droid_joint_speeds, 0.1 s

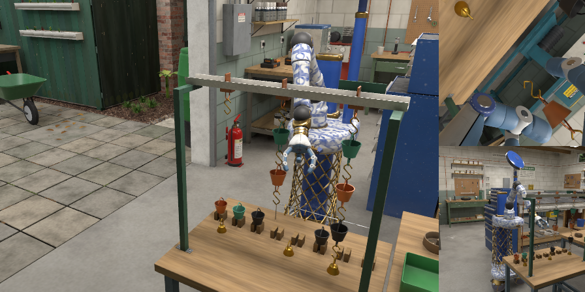R joints 9 35 20 120 5 -19 -19, 625 112 310, 69 21 -69, 66 19 73, 68, tips 0 29 102, 42 24 147, -42 24 147. Torso joints 571. Base. Camera 1873 475 910, -81 -46 -37, -49 87 0

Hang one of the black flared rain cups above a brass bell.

[-1.12, 0.33, -0.51, -0.13, 1.68, -0.52, -0.41, 0.52, 0.000, 0.000, 0.000, 0.000, 0.000, 0.000, 0.000, 0.000, 0.000, 0.001, 0.000, 0.000, 0.00]
